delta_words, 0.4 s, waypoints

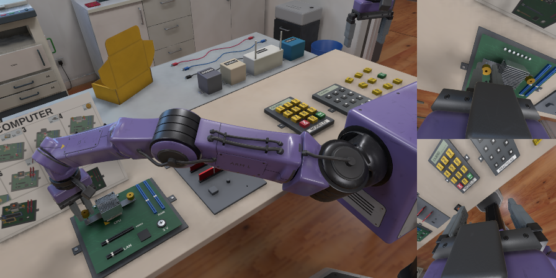R 454 398 945, 0 100 0, 100 0 9, 94. L -394 658 540, 0 100 0, 72 0 69, 21. Base. Camera 718, -5 62 78, 100 8 0

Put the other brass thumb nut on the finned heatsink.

R right 0 L right 1 down 11 close 5
